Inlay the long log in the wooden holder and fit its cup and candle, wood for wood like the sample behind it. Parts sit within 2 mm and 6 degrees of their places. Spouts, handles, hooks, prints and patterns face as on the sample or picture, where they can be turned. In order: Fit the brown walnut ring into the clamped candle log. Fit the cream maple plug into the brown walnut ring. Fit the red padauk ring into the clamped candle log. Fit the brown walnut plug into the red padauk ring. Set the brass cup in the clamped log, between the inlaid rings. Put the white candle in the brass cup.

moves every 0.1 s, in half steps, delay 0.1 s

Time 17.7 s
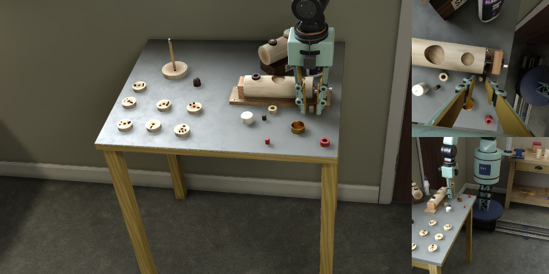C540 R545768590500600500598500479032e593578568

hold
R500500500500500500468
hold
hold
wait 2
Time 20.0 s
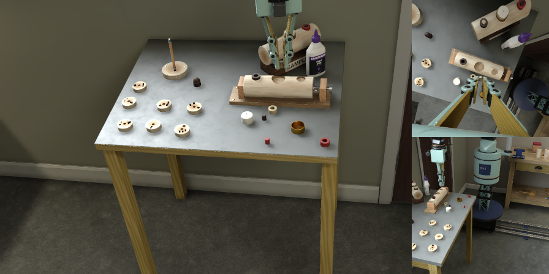C540 R521733604502600499600498500011e598572569

R439536538503486505500
R454540528503486505500
R468536517503488505500
R480530510502490503500
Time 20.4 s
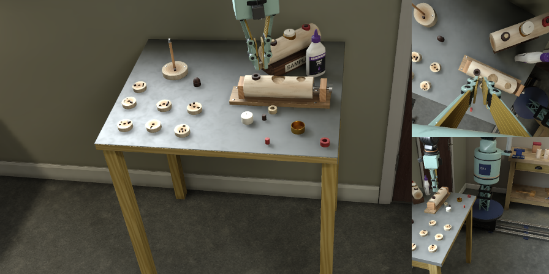C540 R509740611502600499599498511011e591582573

R491520505502492503500
R497514502
R500506500501498502500
hold
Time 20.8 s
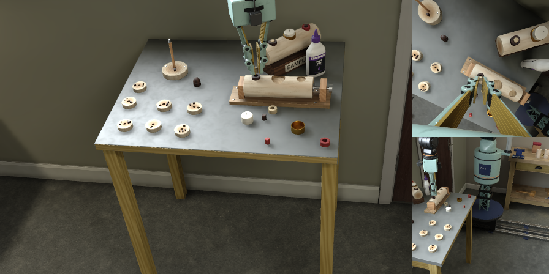C540 R507744612500600500599500515011e590584573

hold
hold
hold
R500506500500496500500
R500512500500488500500
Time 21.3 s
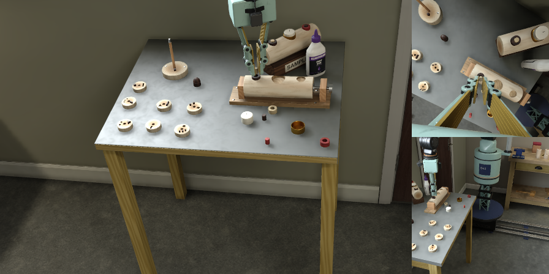C540 R507744612500600500599500516011e590584573

R500512500500476500500
R503508501500466500500
R503506501500462500500
R503508501500460500500
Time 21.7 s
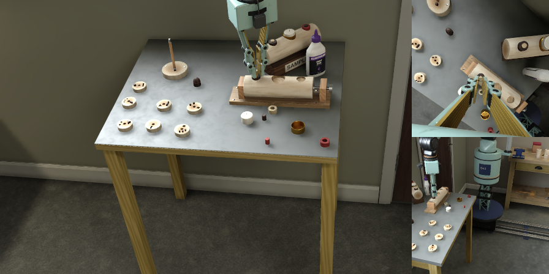C540 R508746612500600500593500538011e589585574

R501506502500460500500
R504508502500460500500
R502508503499468498500
R501506502499476498500
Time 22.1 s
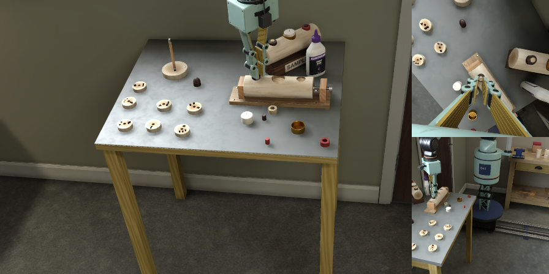C540 R508747612500600500579500562011e589586574

R500506500500488500500
hold
R500504500500500500500
hold
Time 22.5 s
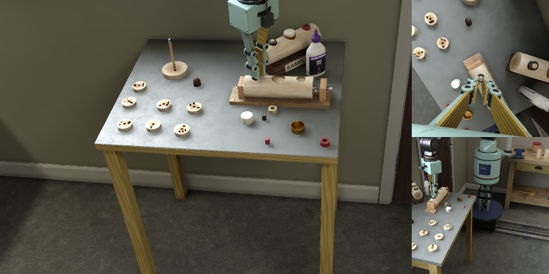C540 R508748613499600501575500566011e589585574

hold
R500502500501500502510
R500500500500500500509
hold
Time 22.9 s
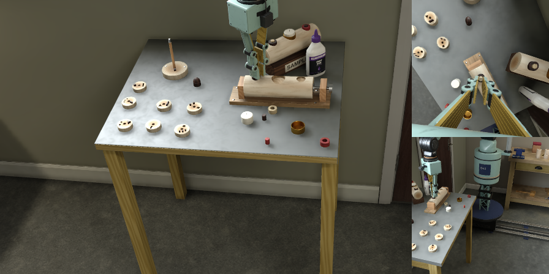C540 R508748612500600500575500566017e589586574

hold
R498490504
R495480508
R494474509
